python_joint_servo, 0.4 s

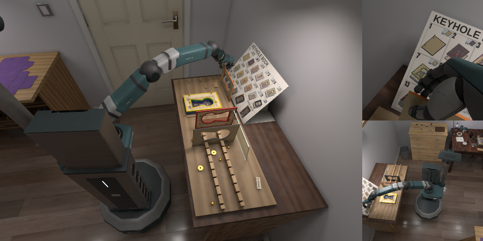R joints 59 51 44 41 34, 490 -667 151, 39 1 -92, 7 -100 2, 22, tips 15 28 124, 24 65 125, 7 65 125. Torso joints 486. Base. Camera -480 -371 811, 63 -1 -77, -3 -100 -2
arm.servo_j([1.038, 0.896, 0.773, 0.709, 0.597])
arm.gripper.move(0.022)
arm.move_thumb(0.015, 0.028, 0.124)
arm.move_index(0.024, 0.065, 0.125)
arm.move_middle(0.007, 0.065, 0.125)
torso.move(0.486)
base.move(0.000, 0.000, 0.000)

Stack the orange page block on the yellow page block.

arm.servo_j([1.039, 0.898, 0.792, 0.688, 0.597])
arm.gripper.move(0.019)
arm.move_thumb(0.015, 0.031, 0.124)
arm.move_index(0.024, 0.063, 0.125)
arm.move_middle(0.007, 0.063, 0.125)
